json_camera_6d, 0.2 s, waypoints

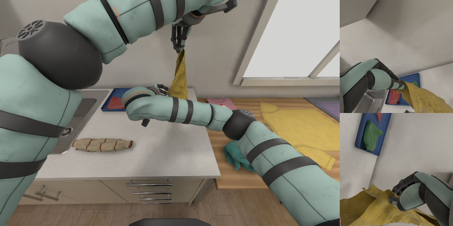R -5 -80 474, 72 1 69, -48 -71 51, 1, tips 14 35 103, 18 47 104, 3 49 104. L 34 -224 392, -1 55 84, 55 71 -45, 0, tips 15 -36 106, 14 -45 106, 3 -36 104. Base. Head 0 35. Camera 1365, 0 -73 -68
{"right": {"position": [-0.005, -0.080, 0.474], "rotation": [-0.499, 0.704, 0.505, -0.482, -0.710, 0.514], "gripper": 0.001, "thumb": [0.014, 0.035, 0.103], "index": [0.018, 0.047, 0.104], "middle": [0.003, 0.049, 0.104]}, "left": {"position": [0.034, -0.224, 0.392], "rotation": [0.837, -0.452, 0.308, 0.547, 0.705, -0.451], "gripper": 0.000, "thumb": [0.015, -0.036, 0.106], "index": [0.014, -0.045, 0.106], "middle": [0.003, -0.036, 0.104]}, "base": [0.000, 0.000, 0.000], "head": [0.000, 0.611]}

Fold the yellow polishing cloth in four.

{"right": {"position": [-0.001, -0.075, 0.467], "rotation": [-0.472, 0.756, 0.453, -0.558, -0.654, 0.511], "gripper": 0.000, "thumb": [0.014, 0.040, 0.101], "index": [0.018, 0.043, 0.103], "middle": [0.004, 0.048, 0.104]}, "left": {"position": [0.034, -0.223, 0.393], "rotation": [0.910, -0.347, 0.228, 0.415, 0.773, -0.479], "gripper": 0.000, "thumb": [0.014, -0.055, 0.099], "index": [0.017, -0.031, 0.101], "middle": [0.004, -0.034, 0.103]}, "base": [0.000, 0.000, 0.000], "head": [0.001, 0.611]}
